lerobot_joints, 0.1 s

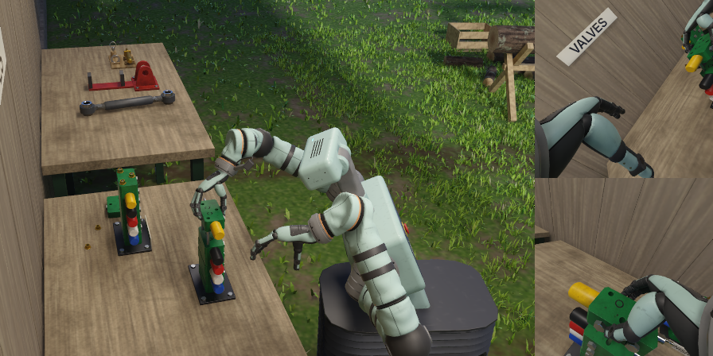R joints 132 46 -56 92 114 -94 101, 574 70 240, -11 41 -90, 96 27 0, 46, tips 11 10 105, 19 69 105, 5 69 105. L joints 134 121 -43 119 142 -114 73, 422 363 319, 33 0 -94, -94 0 -33, 81, tips 13 11 103, 20 -88 105, 5 -90 105. Torso joints 41. Base. Camera 505 1437 1157, -5 -86 -51, -100 3 4
{"right_j1.pos": 131.7, "right_j2.pos": 46.2, "right_j3.pos": -56.3, "right_j4.pos": 91.7, "right_j5.pos": 114.2, "right_j6.pos": -93.7, "right_j7.pos": 101.3, "right_grip.pos": 57, "right_thumb_x.pos": 11.4, "right_thumb_y.pos": 10.3, "right_thumb_z.pos": 104.6, "right_index_x.pos": 19.3, "right_index_y.pos": 68.6, "right_index_z.pos": 105.3, "right_middle_x.pos": 4.6, "right_middle_y.pos": 68.8, "right_middle_z.pos": 105.5, "left_j1.pos": 134.1, "left_j2.pos": 121.2, "left_j3.pos": -42.6, "left_j4.pos": 119.1, "left_j5.pos": 141.6, "left_j6.pos": -113.7, "left_j7.pos": 73.4, "left_grip.pos": 100, "left_thumb_x.pos": 12.8, "left_thumb_y.pos": 10.7, "left_thumb_z.pos": 103.2, "left_index_x.pos": 19.9, "left_index_y.pos": -87.7, "left_index_z.pos": 104.8, "left_middle_x.pos": 5.1, "left_middle_y.pos": -89.7, "left_middle_z.pos": 105.4, "t1.pos": 40.9, "forward.pos": 0.0, "left.pos": 0.0, "turn_left.pos": 0.0}

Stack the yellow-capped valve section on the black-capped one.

{"right_j1.pos": 129.2, "right_j2.pos": 46.9, "right_j3.pos": -56.8, "right_j4.pos": 95.0, "right_j5.pos": 111.7, "right_j6.pos": -91.9, "right_j7.pos": 102.2, "right_grip.pos": 38, "right_thumb_x.pos": 16.8, "right_thumb_y.pos": 44.3, "right_thumb_z.pos": 95.7, "right_index_x.pos": 18.2, "right_index_y.pos": 50.7, "right_index_z.pos": 102.3, "right_middle_x.pos": 4.5, "right_middle_y.pos": 51.8, "right_middle_z.pos": 101.1, "left_j1.pos": 134.1, "left_j2.pos": 121.3, "left_j3.pos": -42.6, "left_j4.pos": 119.2, "left_j5.pos": 141.6, "left_j6.pos": -113.6, "left_j7.pos": 73.5, "left_grip.pos": 100, "left_thumb_x.pos": 13.1, "left_thumb_y.pos": 10.8, "left_thumb_z.pos": 103.2, "left_index_x.pos": 20.4, "left_index_y.pos": -89.4, "left_index_z.pos": 103.9, "left_middle_x.pos": 5.1, "left_middle_y.pos": -89.9, "left_middle_z.pos": 105.4, "t1.pos": 41.2, "forward.pos": 0.0, "left.pos": 0.2, "turn_left.pos": 0.0}
